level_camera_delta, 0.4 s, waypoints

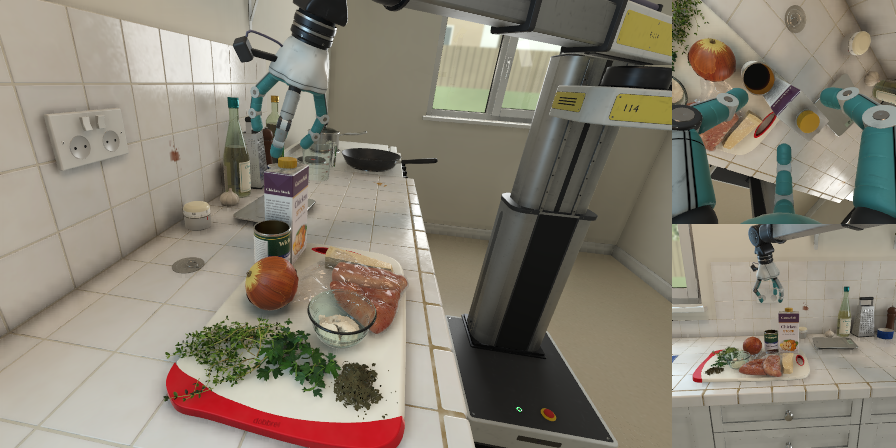R -85 93 554, -30 93 18, -2 -20 98, 79, tips 0 -48 146, 42 24 147, -41 24 147. Camera 1282, 3 40 92, 100 -7 0

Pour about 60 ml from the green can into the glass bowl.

R484498488494522506499t500499501i500500500m499501500
